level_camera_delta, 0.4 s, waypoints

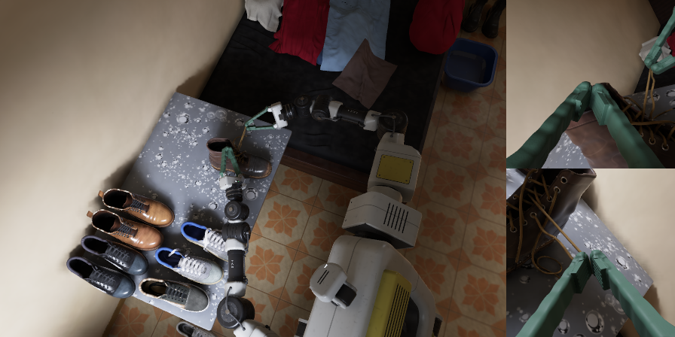R -73 1410 773, -95 23 -22, -32 -69 65, 1. L -153 1348 628, -17 -5 98, 69 70 15, 0. Camera 1540, -3 93 38, 100 4 0

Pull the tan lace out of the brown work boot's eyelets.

R497505507500500500499 L497508499499500500501
